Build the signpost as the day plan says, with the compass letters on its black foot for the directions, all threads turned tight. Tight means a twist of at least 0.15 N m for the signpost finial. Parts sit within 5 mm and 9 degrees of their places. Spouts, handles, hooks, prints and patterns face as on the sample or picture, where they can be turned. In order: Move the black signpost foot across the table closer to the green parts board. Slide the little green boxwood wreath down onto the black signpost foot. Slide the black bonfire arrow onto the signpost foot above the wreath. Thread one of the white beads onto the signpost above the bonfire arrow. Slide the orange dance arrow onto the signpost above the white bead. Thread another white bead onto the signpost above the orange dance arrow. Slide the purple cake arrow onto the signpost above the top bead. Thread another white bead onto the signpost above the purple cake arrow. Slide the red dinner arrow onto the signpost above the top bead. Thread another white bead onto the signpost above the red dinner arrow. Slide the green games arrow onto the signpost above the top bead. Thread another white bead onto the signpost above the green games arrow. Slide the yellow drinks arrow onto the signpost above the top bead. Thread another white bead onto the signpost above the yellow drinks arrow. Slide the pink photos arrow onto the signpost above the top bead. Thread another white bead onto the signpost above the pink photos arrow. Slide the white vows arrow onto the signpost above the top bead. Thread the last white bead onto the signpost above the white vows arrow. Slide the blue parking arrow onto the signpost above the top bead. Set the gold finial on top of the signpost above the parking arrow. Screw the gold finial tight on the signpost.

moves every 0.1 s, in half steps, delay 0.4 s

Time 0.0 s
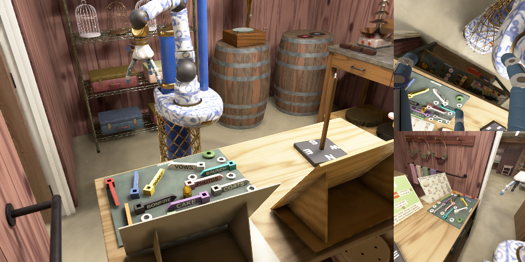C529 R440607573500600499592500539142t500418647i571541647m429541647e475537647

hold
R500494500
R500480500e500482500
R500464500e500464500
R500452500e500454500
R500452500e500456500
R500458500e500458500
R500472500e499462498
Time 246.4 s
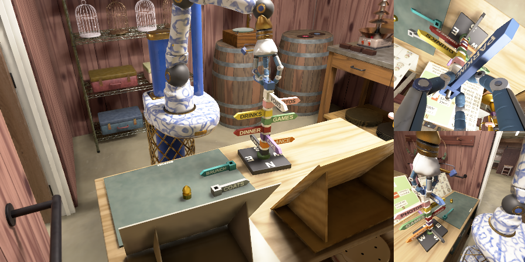C529 R563596522507596475594501534037t500480648i519513648m470519647e486525575

R500496503t500501500m504498500
R496480514m504498500
R488464523m504498500
R467460520503494500500m504498500
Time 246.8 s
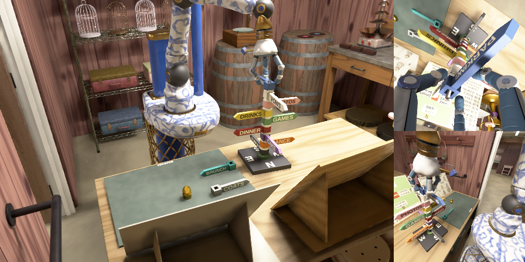C529 R563596522507597475594501534052t500469647i526516647m465520647e486525575

R447472502504488502500m504497500
R432504474505484503500m504498500
R425534450505480503500
R426552439507476502500
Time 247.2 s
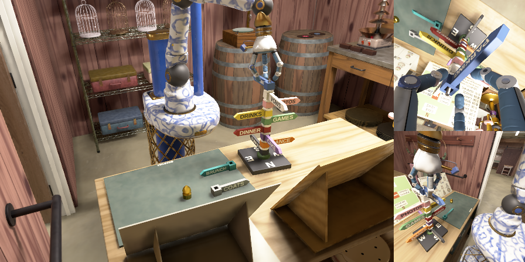C529 R561591526508596475594501534048t500470647i526515647m470518647e483524579

R429556436507476502500
R429558436505476503500
R432560437504478505500
R434564435504478505500
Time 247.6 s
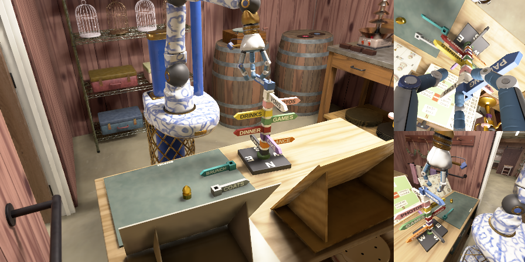C529 R547594519509597479589501546045t500470647i526515647m474516647e478524582

R437564436505476503500
R437564436505476503500
R435566437504476505500
R438568437502476506500
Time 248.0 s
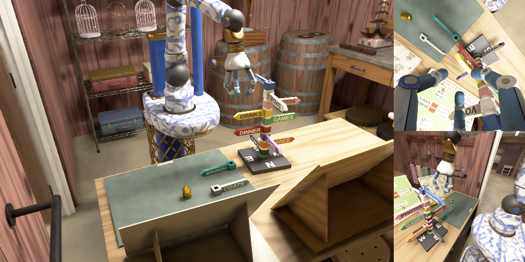C529 R533607506510598485580501560045t500470647i526515647m474515646e479524576

R439568439502478506500
R441566437504478505500
R439568439504476505500
R439568439502476506500
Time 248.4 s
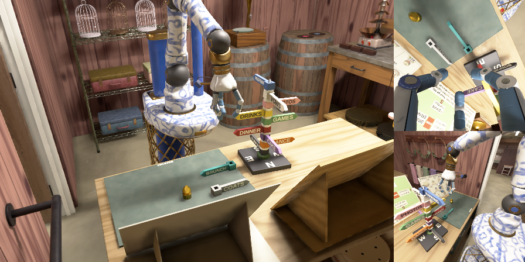C529 R520620492509599491568500573045t500470647i526515647m474515646e482527563

R440570440502478506500
R442570439502478506500
R442570439502476506500
R442570442501476507500
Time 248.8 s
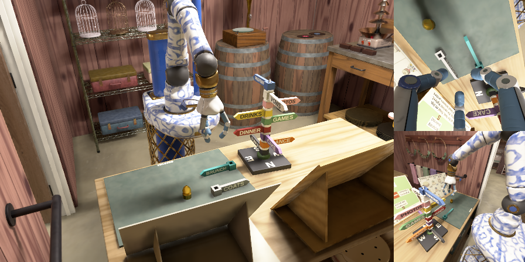C529 R507635479507600496555500584045t500470647i526515647m474515646e481533547

R443568446499478506500
R454554457500484503500
R467536470500488503500
R484518484e504516486
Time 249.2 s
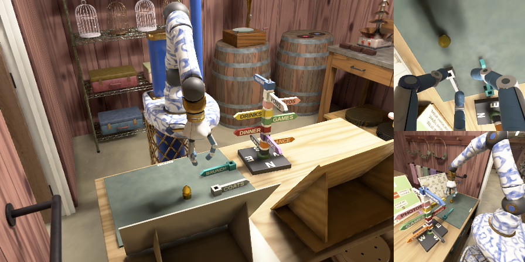C529 R495649466504600499540499592045t500470647i526515647m474515646e479543531

Re509504498
hold
hold
hold
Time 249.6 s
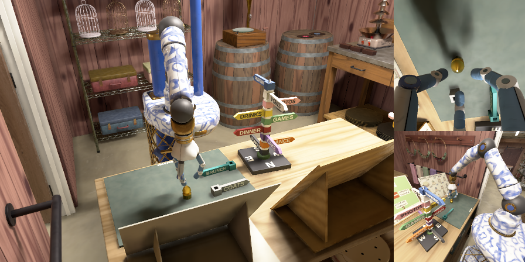C529 R486660458501600500530500595045t500470647i526515647m474515646e476550523

hold
hold
R501498502
hold
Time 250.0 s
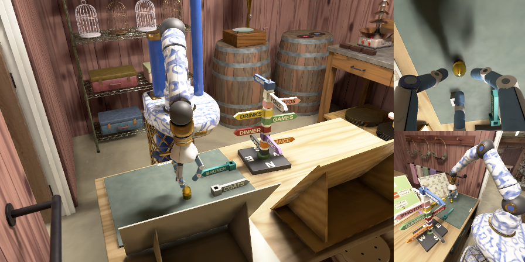C529 R486660458501600499530500595045t500470647i526515647m474515646e477550524

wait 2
R500524500
R500550500
R500562500
R499558498
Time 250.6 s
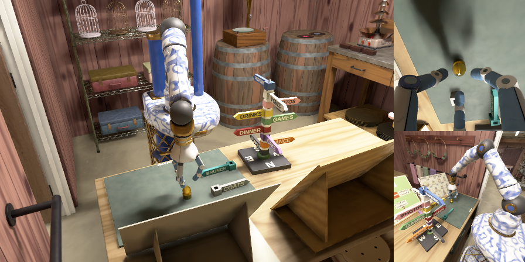C529 R486660458501600499530500595045t500470647i526515647m474515646e477550524

R500546500
R500532500
R500516500
hold
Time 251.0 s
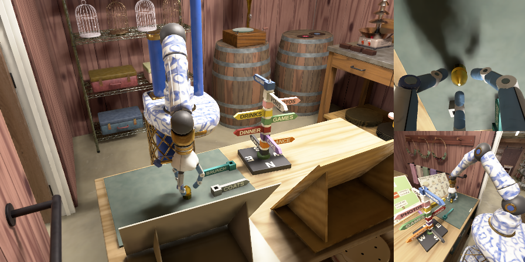C529 R486671458501600500530500595045t500470647i526515647m474515646e477555519

hold
hold
Rt500506500i495497500m504497500
hold
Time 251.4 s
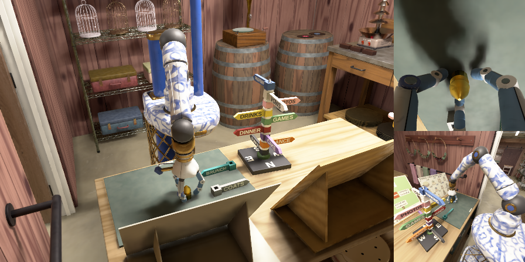C529 R486675458501600499530500595045t500470647i526515647m474515646e477558517

Rt500506500i495497500m504497500
Rt500506500i495497500m504498500
Rt500506500i495497500m504498500
Rt500503500i495497500m504498500
Rt500500499i499499499m502499500
Rt500506498i493495497m505497498
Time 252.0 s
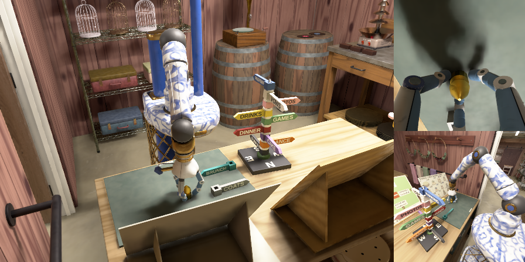C529 R486675458501600499530500595033t500477647i521512647m478513647e477557517

Rt500510496i488493494m510494495
Rt500513495i484491492m514492493
hold
Rt500508497i490493495m509495496
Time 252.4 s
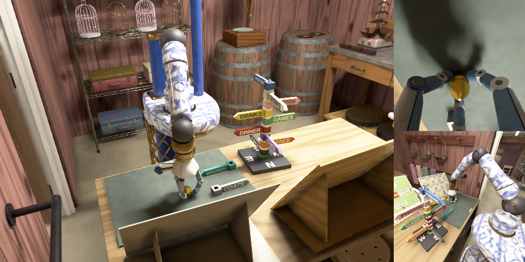C529 R486675458501600499530500595028t500479647i519511647m480511647e477557517

Rm510495496
hold
hold
R500472500
R501444502
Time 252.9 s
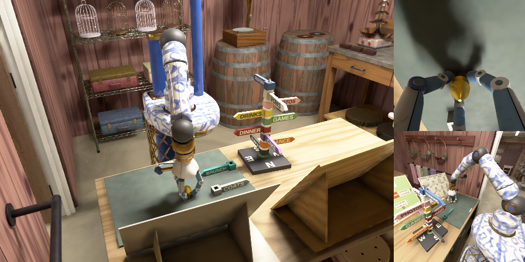C529 R486675458501600499530500595026t500480647i518511647m481511646e477557517

R507414505500494500500
R512396508500486500500
R520388515500482500500t500509496i486494494m513494494
R528386521501480502500t500510495i485494493m514493493
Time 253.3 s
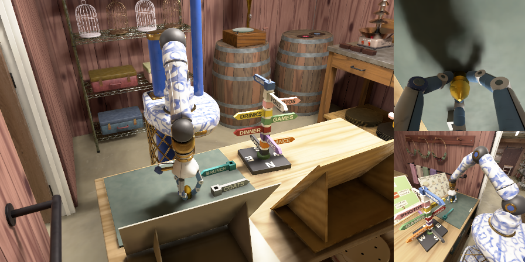C529 R486672458501600499530500595026t500480647i518511647m481511647e477554519

R537390526501478502500i484494492m515493492
R544394531502478499500
R549400535502478499500m514493493
R553404536502478499500i484494493
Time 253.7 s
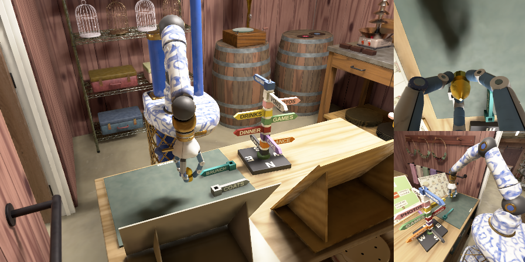C529 R489651460501600499521501598026t500481646i519509647m480511647e477544530

R559408540503478500500
R561410543501480502500
R567416546500480500500
R571420548502478499500
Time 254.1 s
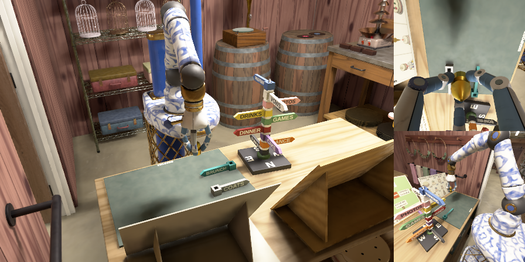C529 R498629467501600499505501600026t500482646i518510647m480511646e478535542

R572424550502478499500
R575428553502478499500
R579434554502480499500i484494492m516494493
R581438558501478502500
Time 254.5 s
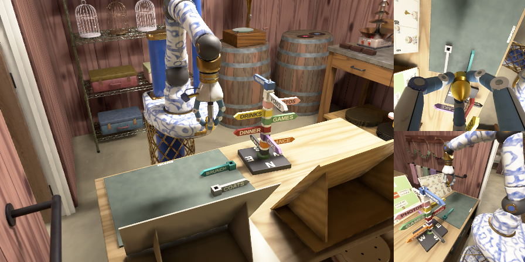C529 R511611477500600499489502599026t500482646i518510647m480511646e481531551

R584446558501478502500
R586452561502478499500
R588460562502480499500t500508497i483495493
R592466564502480499500
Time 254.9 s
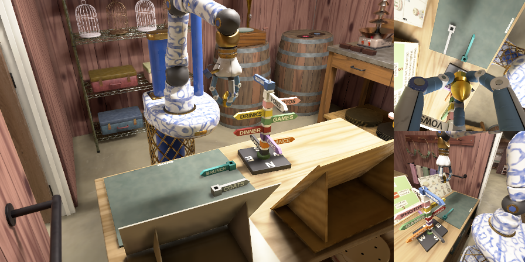C529 R527596488501600499474501597026t500482646i518511647m480511646e483529557

R595474565502478499500
R591484563500478500500
R576492554500482500500
R553498539502488499500
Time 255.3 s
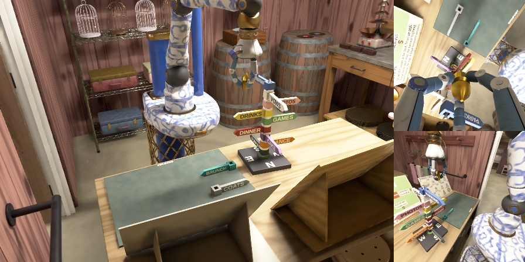C529 R545587501500600499459501591026t500482646i518511647m480511646e488529559

R527500520
hold
hold
hold
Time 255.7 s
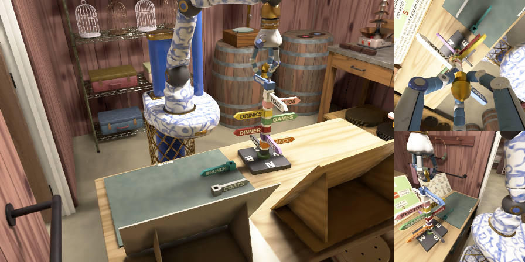C529 R562584514500600499447501585026t500482646i518511647m480511646e495531557

hold
hold
hold
hold
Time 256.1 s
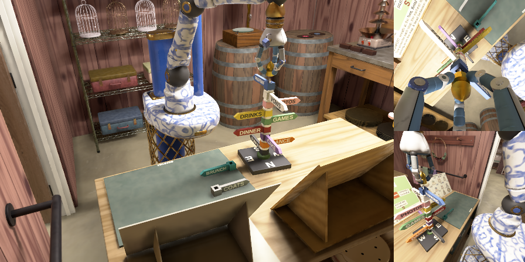C529 R564584515501600500446500584026t500482646i518511647m480511646e495531557

R499502498t500507497i483495492m517494492
R499506498
R499510496
R499510496
R499510498
R499510498
R500510500
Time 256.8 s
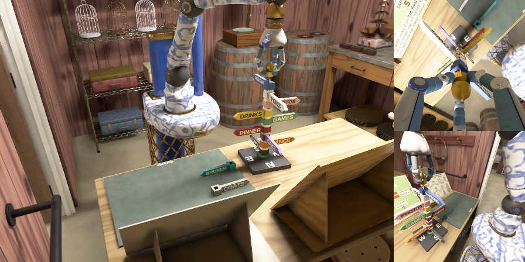C529 R564585515501600500446500584026t500482646i518511647m480512646e495531557

R500512500
R500512500
R498508501t500506497m517495492
R498504501
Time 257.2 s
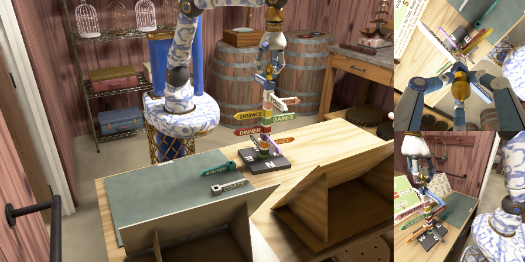C529 R564587514501600500446500584026t500482646i518511647m480512646e495531557

R498498501
hold
hold
hold
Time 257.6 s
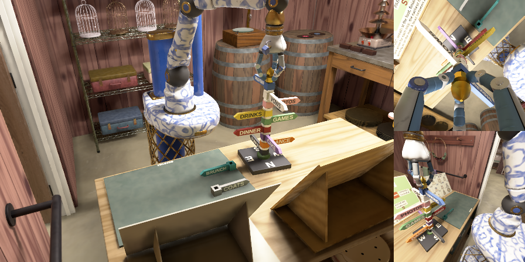C529 R564589514501600500446500584026t500482646i518511646m480511646e495531557

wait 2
R497498500500548500500t500508497i480495491m522493489
R496498501500596500500t500509496i479494490m524492488
R496498501500620500500i478494490m523492489
R496498501498622501500m522493489
R497498503498622501500i479494490
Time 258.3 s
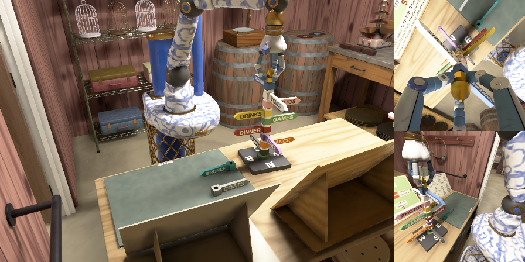C529 R564589514501600500456500590026t500482646i518511646m480511646e495531557

R497498503500622500500
R498498501500622500500
R498498501500622500500
R498498501500622500500
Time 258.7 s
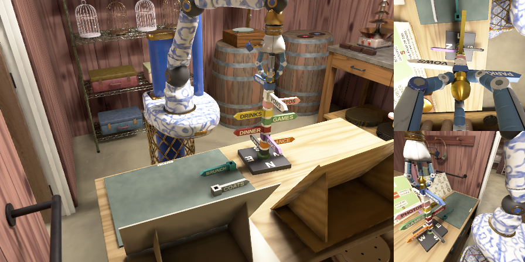C529 R563589514500600500540500592025t500482646i518511646m480512646e496531560

R498498501500620500500
R501498502500622500500i478495490
R501498502500622500500
R500498500500622500500t500508497m521492489
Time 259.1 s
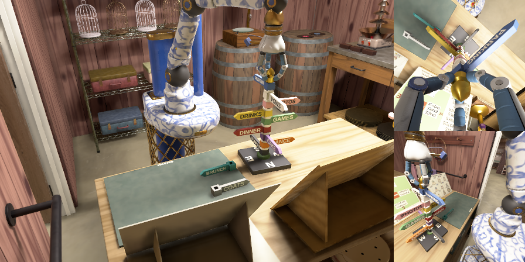C529 R563590515501600500596499528025t500482646i518511647m481512646e497530561

R502498499500622500500
R502498499498622501500
R500498497498622501500
R500500497500622500500
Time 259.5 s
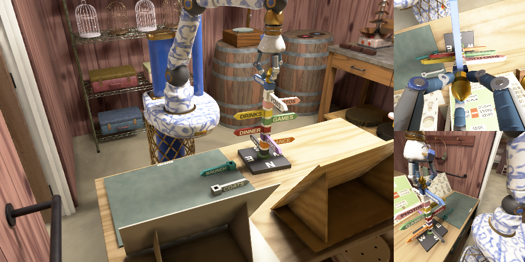C529 R563590516501600501584500445025t500482646i518511647m481512646e498530563

R500500497500624500500
R499498496500624500500
R499498496498620501500
R497500497498622501500
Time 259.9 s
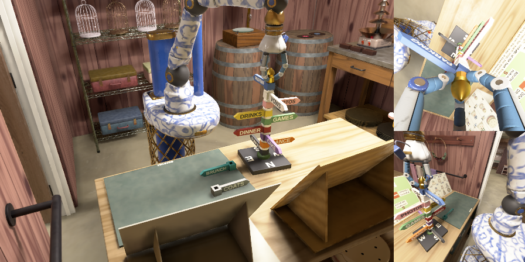C529 R564590516501600501512501401025t500482646i518511647m481512646e499530564

R496500495500622500500
R496498495500624500500m522492489
R495500497501622502500
R495500497501620502500
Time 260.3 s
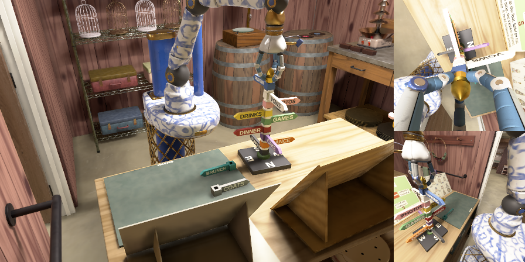C529 R565590515501600500432501427025t500482646i518511647m481512646e500530565

R496500498498614501500
R494498499498574501500
hold
hold
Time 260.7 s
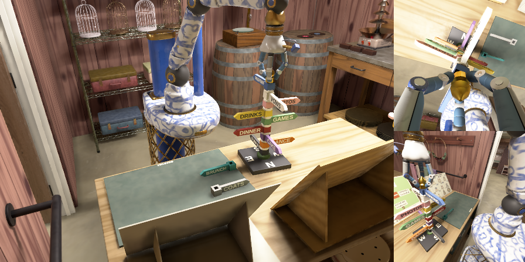C529 R565590515502600501400502506025t500482646i518511647m480511646e501530567

hold
R497498500500500500500
hold
hold
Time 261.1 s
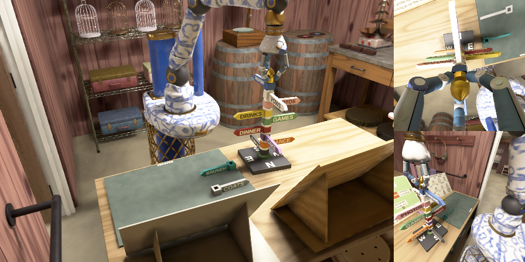C529 R564590514501600500408501538025t500481647i518511647m480511646e502530567

hold
R496500501500496500500t500505498i487496494m514496494
R496500501501494502500t500501499i497499499m502499499
R496500501501490502500t500499500i501500500m499501500
R497500500501480502500t500499500i501502500m499502500
R498500501500444500500t500499500i502502500m499502500
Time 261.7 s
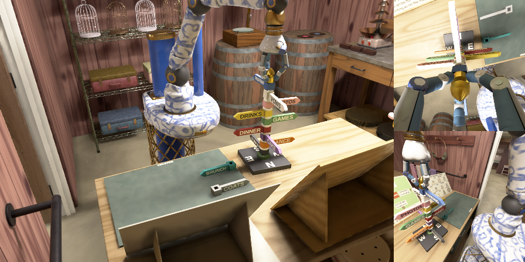C529 R564590514502600499408502538026t500481647i518511647m480511646e502530567

R498500501500408500500t500498500i502502500m499502500
R498500501500388500500t500493499i505503500m496503500
R498500501500384500500t500493499
R500500500500384500500m499501500
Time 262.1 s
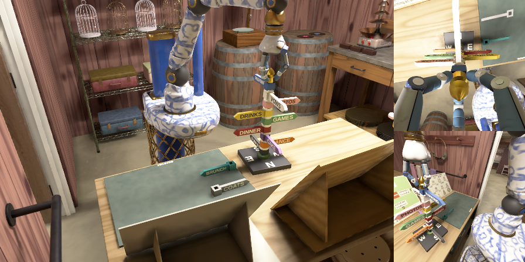C529 R564590514501600500402501520031t500478647i519511647m478512646e502530567

R500500500500384500500t500499500
R500500500500386500500
R499500498501386502500
R499500498501386502500
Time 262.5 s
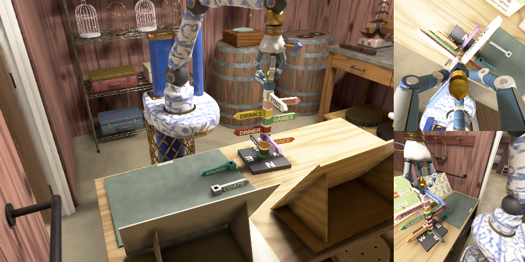C529 R564590515501600500413501451041t500472646i523514647m475514646e500530566

R500500500502386499500
R498500501502384499500
R498498501500384500500
R500500500500384500500
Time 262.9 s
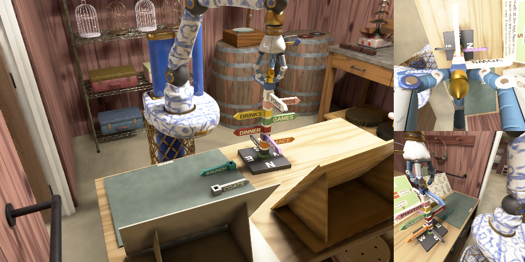C529 R564590514501600500486500401041t500472646i524514647m475514646e499530564

R500500500500384500500
R500500500500384500500
R500500500500386500500
R500500500500386500500
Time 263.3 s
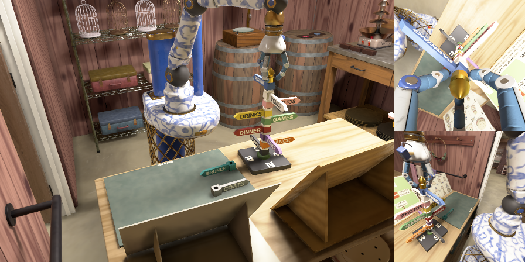C529 R564590515501600500563500423041t500472646i524514647m475514646e498530563

R498500501500384500500
R498500501500384500500
R500500500500386500500
R500500500500386500500
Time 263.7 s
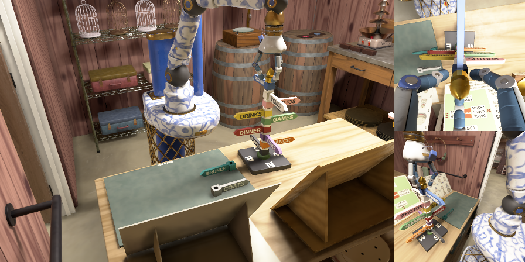C529 R564590515501600500600499494041t500472646i524514647m475514646e497530561

R500500500500386500500
R498498501500384500500
R500498500500386500500
R500500500500386500500
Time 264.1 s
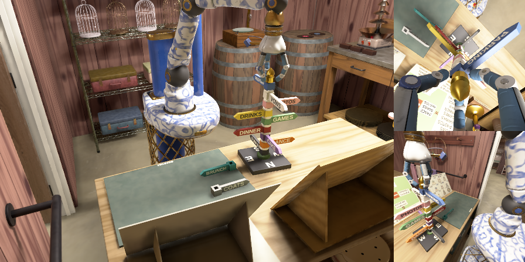C529 R564590515501600500572499569041t500472646i524514647m475514646e496530560

R498500501500384500500
R497500500500384500500
R498500501500392500500
R500500500500430500500
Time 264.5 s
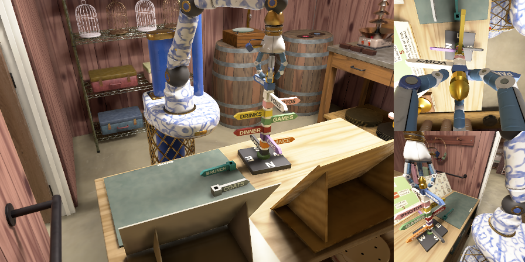C529 R564590515501600500498500600041t500472646i524514647m475514646e495531558

hold
hold
hold
Rt500504500i496497500m504498500
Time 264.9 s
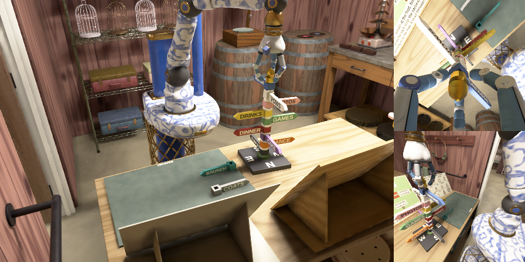C529 R563590515500600500433500575041t500472646i524514647m475514646e493531557

R500500500500504500500
R500500500500510500500t500504500i496497500
R500500500500520500500t500504500i495497500m504498500
R500498500500554500500t500504500i495497500
R500498500500590500500t500499500i495497500m504498500
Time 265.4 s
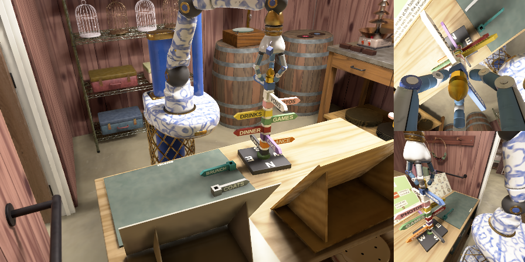C529 R563590515501600500433501574035t500475646i522513647m478513646e493531556

R500500500500610500500t500502499i497499498m502498499
R500500500499616498500t500508497i490496495m509493496
R500500500500616500500t500513495i484492491m515490492
R500500500500614500500t500514494i482490490m517488490
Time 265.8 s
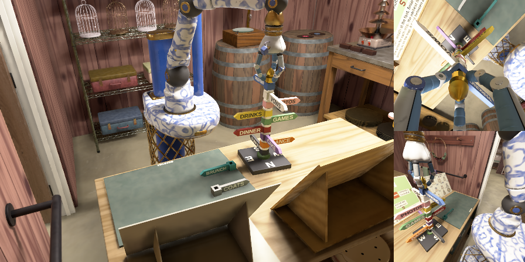C529 R564590515501600500464500593029t500477647i518510647m481512647e494531557

R502500499500614500500
R499498498498616501500t500512495
R499498498498614501500i482491491
R499498498500614500500m516488491
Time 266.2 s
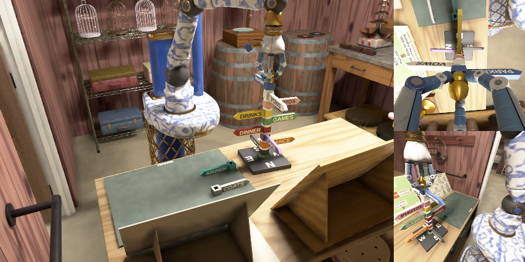C529 R564590515501600500544500590026t500479646i517509646m482513646e495530559

R499498498500616500500
R497498497500616500500
R497500497500616500500
R497500497500616500500
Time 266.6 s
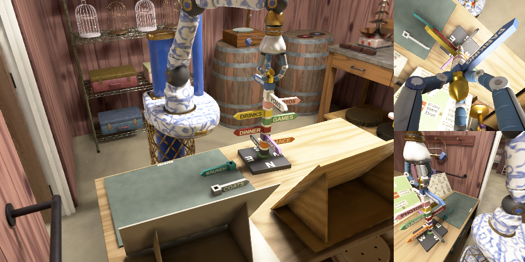C529 R564590515500600500596500529026t500479646i517509646m482513646e496530561

R496498498500616500500i481492490
R496498498498616501500
R496500498498616501500
R496500498500616500500
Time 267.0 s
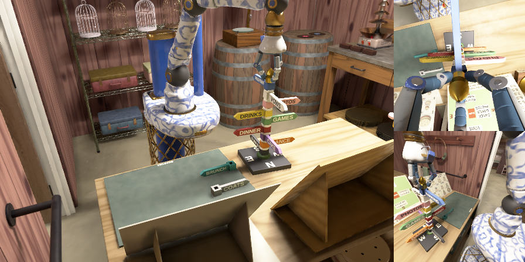C529 R564590515501600500586500449026t500479646i518509646m483513646e498530562

R494498499500614500500
R494498499500616500500
R496500501500616500500
R496500501500616500500
